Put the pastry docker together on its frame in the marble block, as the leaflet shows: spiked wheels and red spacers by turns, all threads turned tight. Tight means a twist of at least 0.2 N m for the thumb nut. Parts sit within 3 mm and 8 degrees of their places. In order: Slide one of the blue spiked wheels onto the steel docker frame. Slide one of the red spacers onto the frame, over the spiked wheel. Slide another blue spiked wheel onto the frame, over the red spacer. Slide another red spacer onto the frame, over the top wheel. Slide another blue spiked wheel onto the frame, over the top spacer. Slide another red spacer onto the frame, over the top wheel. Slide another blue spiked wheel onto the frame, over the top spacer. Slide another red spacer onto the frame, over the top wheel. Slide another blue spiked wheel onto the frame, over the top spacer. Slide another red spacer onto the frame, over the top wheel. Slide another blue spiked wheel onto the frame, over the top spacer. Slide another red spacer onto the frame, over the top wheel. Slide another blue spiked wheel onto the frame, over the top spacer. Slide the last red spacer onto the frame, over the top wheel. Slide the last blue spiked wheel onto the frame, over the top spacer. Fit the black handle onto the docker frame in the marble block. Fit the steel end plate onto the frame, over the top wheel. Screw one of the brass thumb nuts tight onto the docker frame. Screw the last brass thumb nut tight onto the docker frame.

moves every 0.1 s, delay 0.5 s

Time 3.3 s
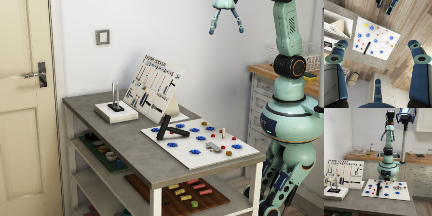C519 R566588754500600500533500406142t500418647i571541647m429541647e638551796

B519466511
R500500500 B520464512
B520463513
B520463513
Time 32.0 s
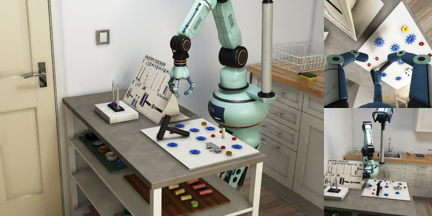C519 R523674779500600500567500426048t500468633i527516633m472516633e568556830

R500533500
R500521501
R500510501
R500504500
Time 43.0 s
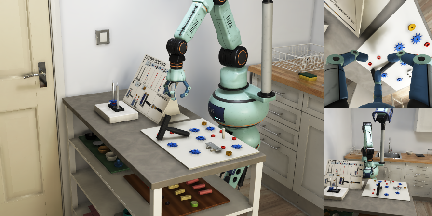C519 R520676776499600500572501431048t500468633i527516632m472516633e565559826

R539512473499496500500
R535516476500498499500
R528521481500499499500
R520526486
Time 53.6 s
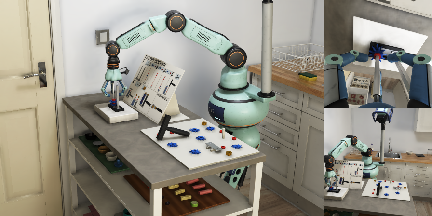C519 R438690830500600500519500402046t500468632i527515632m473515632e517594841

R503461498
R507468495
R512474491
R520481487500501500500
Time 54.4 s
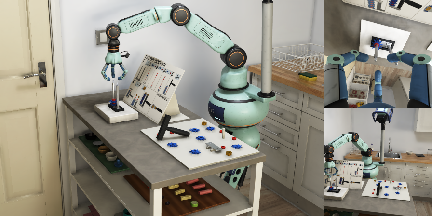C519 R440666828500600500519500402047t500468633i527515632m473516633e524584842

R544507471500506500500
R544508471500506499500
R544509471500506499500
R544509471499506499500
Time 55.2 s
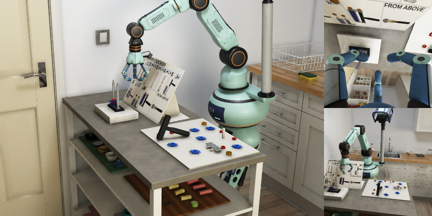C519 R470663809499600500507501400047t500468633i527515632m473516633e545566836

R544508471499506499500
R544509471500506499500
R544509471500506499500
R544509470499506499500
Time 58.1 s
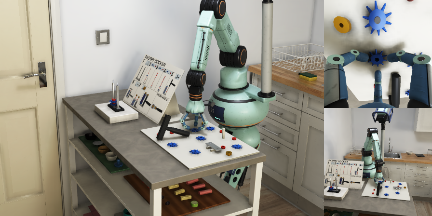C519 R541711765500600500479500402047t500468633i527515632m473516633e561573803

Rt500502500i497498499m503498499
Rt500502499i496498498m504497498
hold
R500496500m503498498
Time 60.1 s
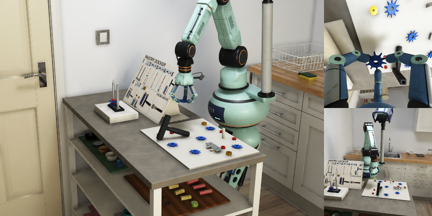C519 R525678774500600499482500402040t500471632i524514632m476514632e567558824

R454491528500494501500
R455491527500494500500
R456491527501494500500
R455491528501494501500
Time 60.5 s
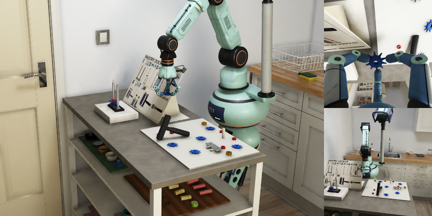C519 R505673786501600500491500400040t500471632i524514632m476514632e561559829

R455491527500494501500
R454490528500494501500
R454491528500494501500
R454491528501494501500
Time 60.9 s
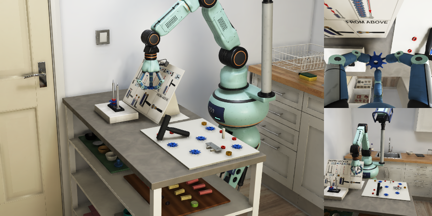C519 R485669798501600500501499400040t500471632i524514632m476514632e553562832

R455491528501494501500
R457491527500495500500
R459492526500497500500
R466494521
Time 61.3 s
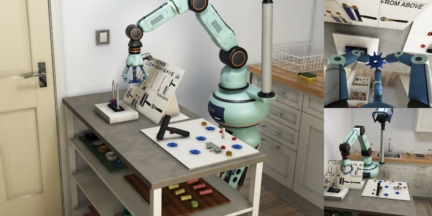C519 R465664810500600500510499401040t500471632i524514632m476514632e542568835

R477496513
R488497507500500501500
R495499503
R498499501
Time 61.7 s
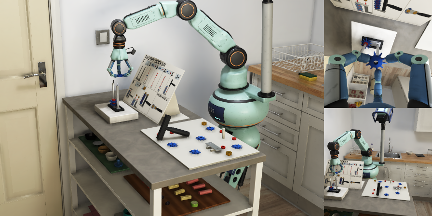C519 R445660821501600500518500402040t500471632i524514632m476514632e530578838

R499500500
hold
hold
hold
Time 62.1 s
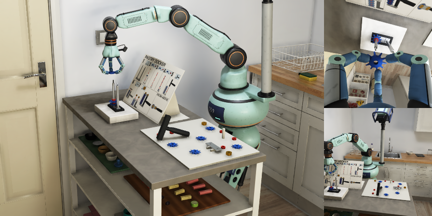C519 R436658827501600500519500402040t500471632i524514632m476514632e521587841

hold
R503509502
R506519504
R506525505
R504527504
R502523502
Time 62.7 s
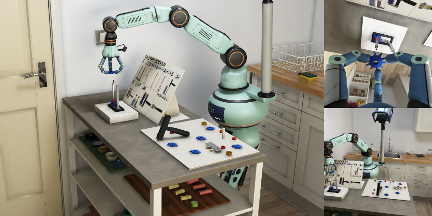C519 R436658827500600500519500402040t500471632i524514632m476514632e521588841

R501517500
R501516500
R500520500
R500528500
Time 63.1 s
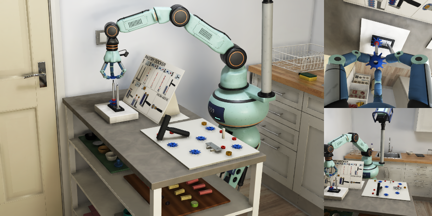C519 R438667828500600500519500402040t500471632i524514632m476514632e522587841

R500533500
R500529500
R500520500
R500510500
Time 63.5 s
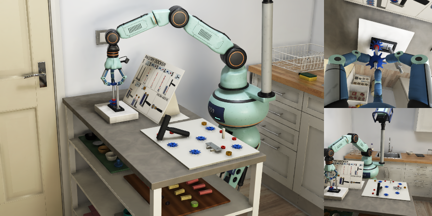C519 R438676829500600500519500402040t500471632i524514632m476514632e521588841

hold
hold
hold
Rt500506498
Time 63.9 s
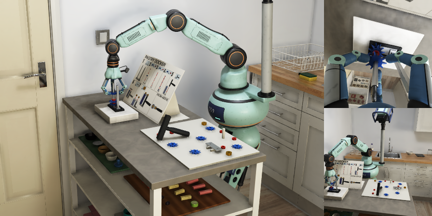C519 R438688829501600500519500402040t500471632i524514632m476514632e518593841

Rt500502499i497498498m503498498
Rt500499500i502501500m498501500
Rt500497501i504502501m496502501
hold
Ri503502501
Rt500499500
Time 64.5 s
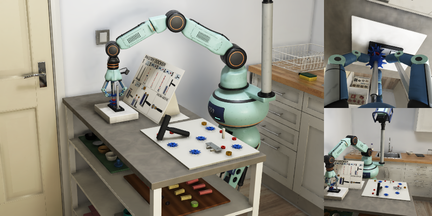C519 R438690829500600500519500402040t500471632i524514632m476514632e517594841

hold
hold
hold
R500494500
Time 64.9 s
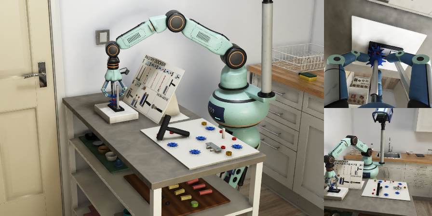C519 R438690829500600500519500402045t500469633i526515633m474515633e517594841

R500485500
R500474500
R500463500500501500500
R502459499
R506463497
R512470494
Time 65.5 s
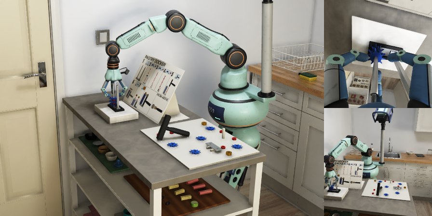C519 R438689829500600500519500402047t500468633i528516633m473516633e518593841

R518474490
R525479487
R532486483
R537491480500501500500
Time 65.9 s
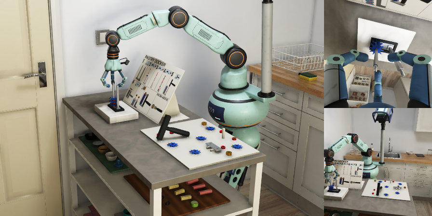C519 R439674829500600500518500402048t500468633i528516633m473516633e521588841

R543494478500502500500
R546497477500502499500
R547498476500502499500
R547498475500502499500
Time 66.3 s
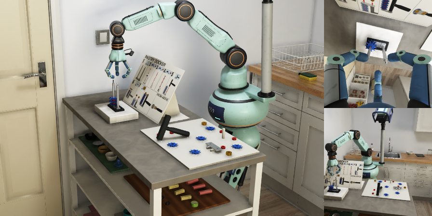C519 R447663825500600500518500402048t500468633i528516633m473516633e529578840

R547497475500502499500
R548497475500502499500
R547498476500502499500
R547498476500502499500
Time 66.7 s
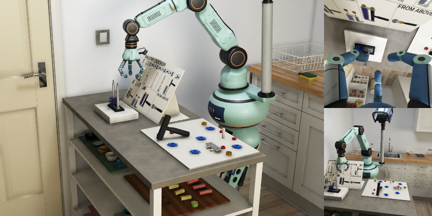C519 R465660816499600500516500401048t500468633i528516633m473516633e543567838

R546498475499502499500
R547498475499502499500
R547498476500502499500
R547498476500502499500
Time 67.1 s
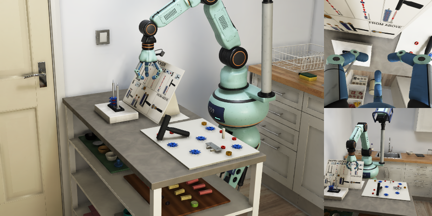C519 R486659805499600500513500401048t500468633i528516633m473516633e558558837

R547498475500502499500
R546497475499502499500
R546497474499502499500
R547498474500502499500
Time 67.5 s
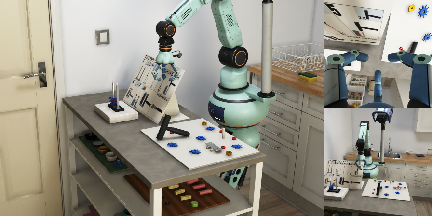C519 R507658794499600500509500400048t500468633i528516633m473516633e570554838

R547498475500502499500
R547498475499502499500
R547498475499502499500
R544501476500502499500
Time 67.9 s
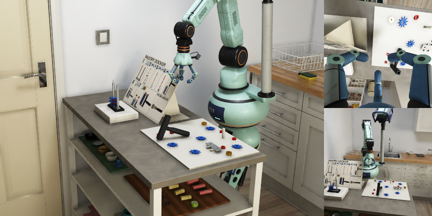C519 R528657784499600500506500400048t500468633i528516633m473516633e579551840

R538505479
R533511481
R527518485
R520524489
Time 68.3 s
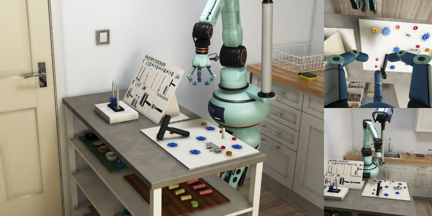C519 R549657774499600500503500400048t500468633i528516633m473516633e583550841

R513530493499500499500
R506536496
R502545498
R500550499
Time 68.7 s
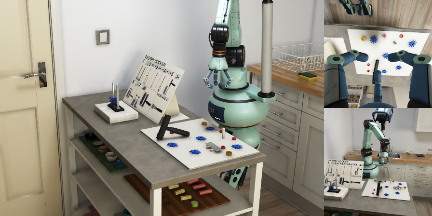C519 R567659765499600501501501400048t500468633i528516633m473516633e585551836

R500553500
R500551500
R500548501
R500538501
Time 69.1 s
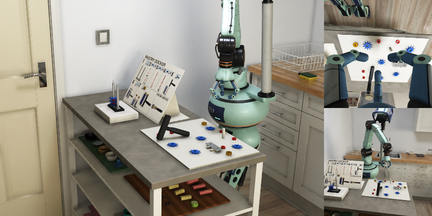C519 R573672762500600501501501400048t500468633i528516633m473516633e584553827

R500526500
R500515500
R500507500
hold
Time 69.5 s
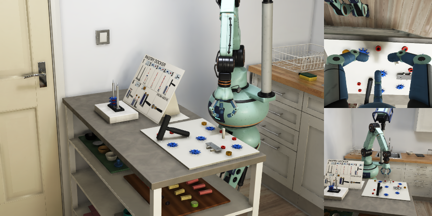C519 R573695762500600501501501400048t500468633i528516633m473516633e580561811

hold
hold
hold
R500502500t500504500i496498500m505497500
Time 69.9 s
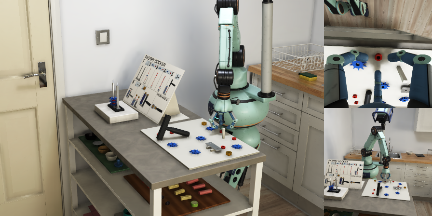C519 R573707762500600500501500400048t500468633i528516633m473516633e578568801

R500505499
R500506499i495497500
R500505499t500506500i496497500m505497500
R500505500t500503500i498499500m501500500
R500505500t500503498i497498498m503498498
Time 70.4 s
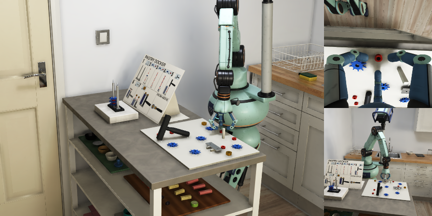C519 R573708762500600500501500400047t500468633i528516633m473516633e578568801

R500505500t500502500i498499500m501499500
R500505500t500501499i496498498m504498498
R500505500t500503498i494496497m507496497
R500504500t500500499i499499500m501499500
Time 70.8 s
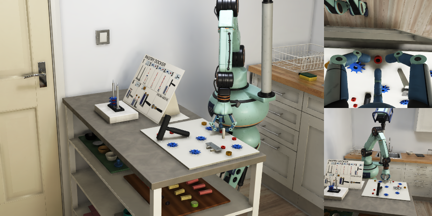C519 R573710761500600500501500400035t500474633i522513633m479512633e578569799

R500503500t500503499i497498499m503498499
Rt500500502i503502502m496502502
hold
hold
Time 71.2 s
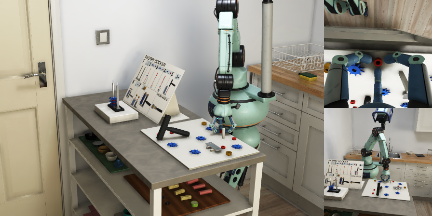C519 R573713762500600500501500400029t500476632i519511632m481511632e577571797

Rt500505501i496498501m505498501
Rt500501500i499499500m501500500
Rt500504499i495497498m505497498
Rt500506497i492495495m508496495
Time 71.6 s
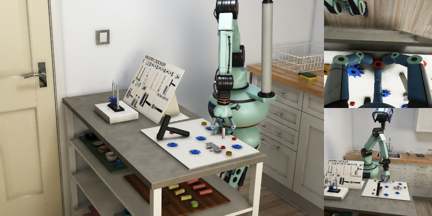C519 R573714761500600500501500400025t500478632i518510631m483510631e577572796

R500498500t500507497i491495495m508495495
R500490500
R500479500t500505498m505497498
R500465500
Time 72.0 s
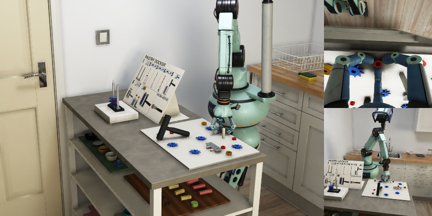C519 R573714762500600500501500400023t500481632i517510632m484510632e577572797

R499455500m506497497
R500450500
R500447499
R499450499
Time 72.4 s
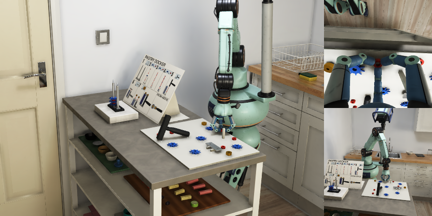C519 R573711762500600500501500400015t500484631i513508630m487507630e577570798

R498454500
R495461502
R490468505
R483475509
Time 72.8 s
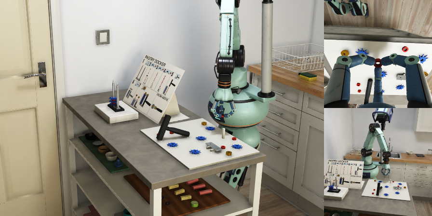C519 R573690762500600500501500400015t500485631i513508630m487508630e581560812

R477480512
R470487515501498500500
R464492519501497500500
R459497521500496500500
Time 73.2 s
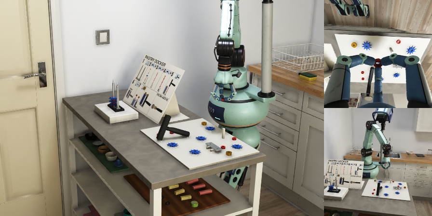C519 R572671762500600499501499400015t500485631i513508630m487508630e584553827

R454499524500495501500
R453500525501494501500
R453501525501494501500
R452501524500494501500
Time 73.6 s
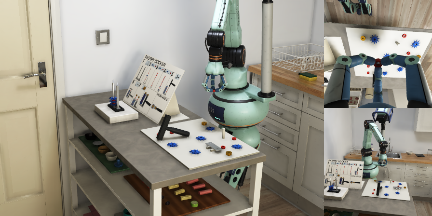C519 R560664768500600500503500400015t500485631i513508630m487508630e583551835

R452501524500494501500
R451501525501494501500
R452501525501494501500
R452500525501494501500
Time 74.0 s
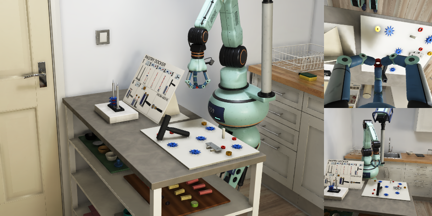C519 R540663778501600500511500401015t500485631i513508630m487508630e580551838

R453501525501494501500
R452501525500494501500
R452501524500494501500
R451501525501494501500
